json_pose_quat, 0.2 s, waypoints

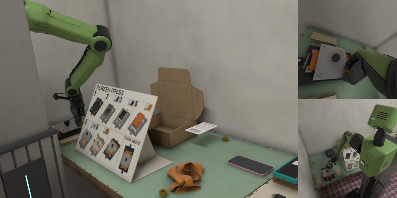R 218 -462 51, -7 5 -100, 76 -64 -9, 17, tips 16 31 124, 24 61 125, 6 64 125, -10 42 57. Base. Camera -1056 349 528, 67 -70 -26, -74 -67 -10
{"arm": {"position": [0.218, -0.462, 0.051], "rotation": [0.038, -0.906, -0.421, 0.023], "gripper": 0.017, "thumb": [0.016, 0.031, 0.124], "index": [0.024, 0.061, 0.125], "middle": [0.006, 0.064, 0.125], "ring": [-0.010, 0.042, 0.057]}, "base": [0.000, 0.000, 0.000]}

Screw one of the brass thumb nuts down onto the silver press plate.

{"arm": {"position": [0.217, -0.464, 0.051], "rotation": [0.016, -0.987, -0.159, 0.006], "gripper": 0.002, "thumb": [0.015, 0.041, 0.121], "index": [0.023, 0.060, 0.124], "middle": [0.006, 0.061, 0.124], "ring": [-0.010, 0.043, 0.056]}}
